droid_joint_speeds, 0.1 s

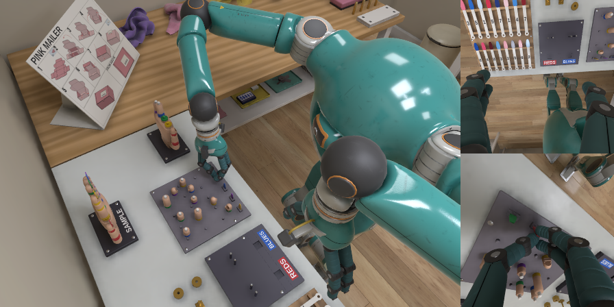R joints 106 70 -86 121 -87 65 119, 423 -127 35, -3 20 -98, -70 70 16, 0, tips 0 -6 145, 12 6 147, -12 4 146. L joints 127 87 -67 112 -61 107 -30, 411 255 302, 0 0 -100, 0 -100 0, 126, tips 0 75 145, 12 -74 147, -12 -74 147. Torso joints 399. Base. Camera 641 397 851, -28 -55 -79, -90 44 1

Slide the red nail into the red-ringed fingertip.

[0.12, 0.09, 0.11, -0.06, 0.27, 0.19, -0.15, 1.00, 0.000, 0.022, -0.015, 0.000, -0.018, -0.010, 0.000, -0.019, -0.011, 0.00, 0.00, 0.00, 0.00, 0.00, 0.00, 0.00, 0.00, 0.000, 0.000, 0.000, 0.000, 0.000, 0.000, 0.000, 0.000, 0.000, 0.000, 0.000, 0.000, 0.00]
